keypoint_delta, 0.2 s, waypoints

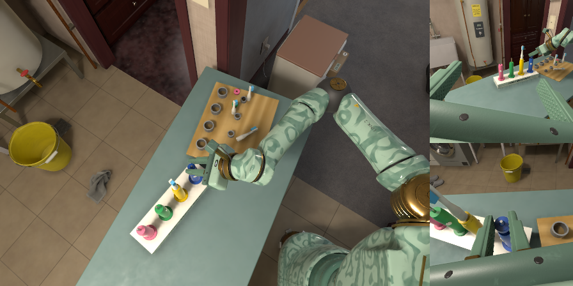R -85 755 220, -78 59 18, 23 0 97, 21. L 22 573 -332, -51 7 86, 84 28 47, 110. Base. Camera 1781, -3 93 36, 100 3 0

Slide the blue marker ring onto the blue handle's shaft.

R501506500504499520495499481 L500500500 B500500500
